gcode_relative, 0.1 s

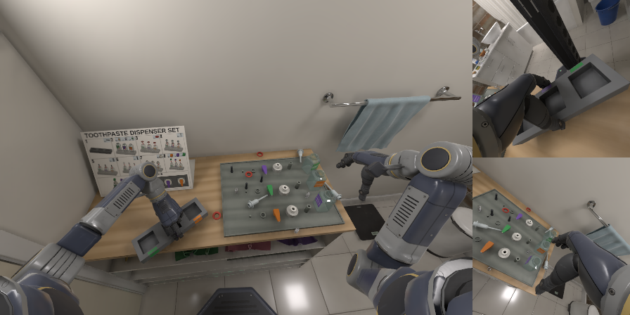R 413 -359 289, 0 0 -100, 100 9 0, 96, tips 15 -12 123, 21 106 124, 4 106 125, -13 107 122, -28 104 102. L 382 236 55, 0 0 -100, 78 62 0, 83, tips 16 0 125, 23 -98 126, 6 -97 125, -10 -43 56, -22 -42 51. Base. Head -2 47. Camera 114 -1 728, 67 -2 -74, -3 -100 0

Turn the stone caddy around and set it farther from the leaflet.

T2 G91 G1 X8.6 Y6.5 Z-4.8 A-0.1 B-0.2 C-7.8 S68.0
